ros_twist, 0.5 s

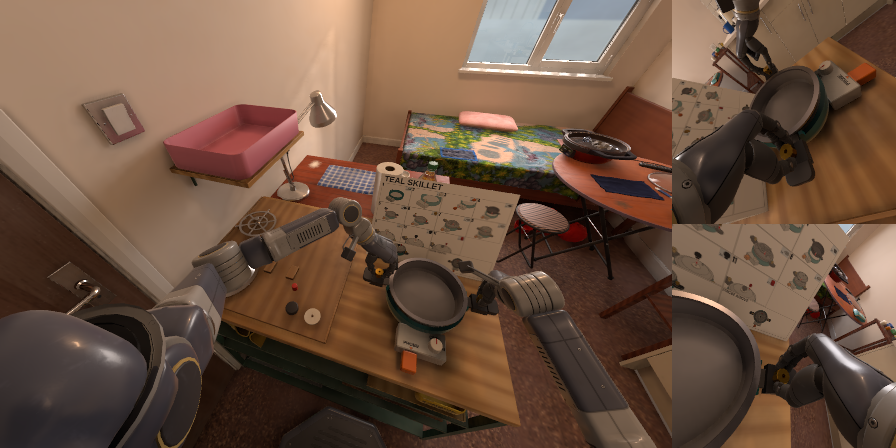R 516 -269 103, 0 1 -100, 94 -35 0, 16, tips 13 32 124, 23 61 125, 7 64 125, -10 43 56, -22 41 51. L 520 14 103, 1 0 -100, -9 100 0, 16, tips 16 -31 124, 24 -62 126, 7 -61 125, -10 -42 56, -22 -42 51. Base. Camera 113 24 674, 69 21 -69, 30 -96 0

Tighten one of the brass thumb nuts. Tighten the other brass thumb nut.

right_twist: {linear: {x: -0.001, y: 0.000, z: 0.000}, angular: {x: 0.00, y: 0.00, z: -1.02}}
right_gripper: {position: 0.001}
right_thumb: {thumb_x: 0.003, thumb_y: -0.002, thumb_z: 0.002}
right_index: {index_x: 0.000, index_y: 0.000, index_z: 0.000}
right_middle: {middle_x: 0.000, middle_y: 0.000, middle_z: 0.000}
right_ring: {ring_x: 0.000, ring_y: 0.000, ring_z: 0.000}
right_little: {little_x: 0.000, little_y: 0.000, little_z: 0.000}
left_twist: {linear: {x: 0.000, y: 0.000, z: 0.000}, angular: {x: -0.01, y: 0.00, z: -1.00}}
left_gripper: {position: 0.001}
left_thumb: {thumb_x: 0.000, thumb_y: 0.000, thumb_z: 0.000}
left_index: {index_x: 0.000, index_y: 0.000, index_z: 0.000}
left_middle: {middle_x: 0.000, middle_y: 0.000, middle_z: 0.000}
left_ring: {ring_x: -0.001, ring_y: -0.002, ring_z: -0.002}
left_little: {little_x: 0.000, little_y: 0.000, little_z: 0.000}
cmd_vel: {linear: {x: 0.000, y: 0.000}, angular: {z: 0.000}}
